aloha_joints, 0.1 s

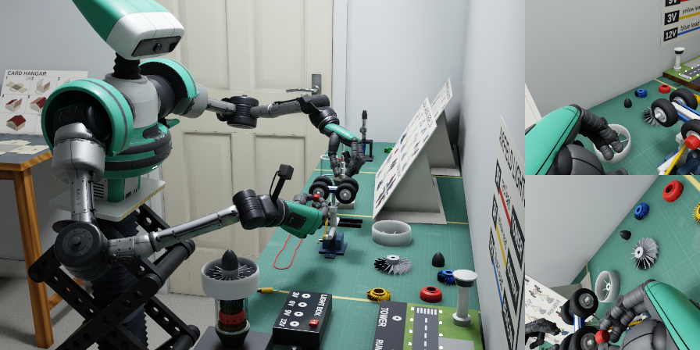R joints 25 43 -21 107 90 -45 73, 534 -87 147, 0 100 0, 84 0 -54, 7, tips 15 33 124, 24 59 126, 7 52 124, -10 42 60, -22 41 54. L joints 60 55 -48 106 74 -51 35, 567 128 156, 1 -51 -86, -97 22 -14, 16, tips 15 -31 125, 23 -63 125, 6 -63 125, -10 -40 66, -21 -39 60. Torso joints 235. Base. Camera 777 -1403 617, -25 92 -29, 97 26 -2
[1.043, 0.965, -0.842, 1.843, 1.298, -0.889, 0.612, 0.17, 0.015, -0.031, 0.125, 0.023, -0.063, 0.125, 0.006, -0.063, 0.125, -0.010, -0.040, 0.066, -0.021, -0.039, 0.060, 0.438, 0.742, -0.363, 1.865, 1.565, -0.780, 1.275, 0.07, 0.015, 0.033, 0.124, 0.024, 0.059, 0.126, 0.007, 0.052, 0.124, -0.010, 0.042, 0.060, -0.022, 0.041, 0.054, 0.235, 0.000, 0.000, 0.000]

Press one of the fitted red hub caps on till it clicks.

[1.043, 0.966, -0.841, 1.843, 1.300, -0.888, 0.612, 0.17, 0.015, -0.031, 0.125, 0.023, -0.063, 0.125, 0.006, -0.062, 0.125, -0.010, -0.040, 0.066, -0.021, -0.039, 0.059, 0.448, 0.747, -0.384, 1.888, 1.507, -0.765, 1.331, 0.00, 0.016, 0.040, 0.123, 0.023, 0.053, 0.124, 0.007, 0.052, 0.124, -0.010, 0.042, 0.059, -0.021, 0.041, 0.053, 0.235, 0.000, 0.000, -0.001]
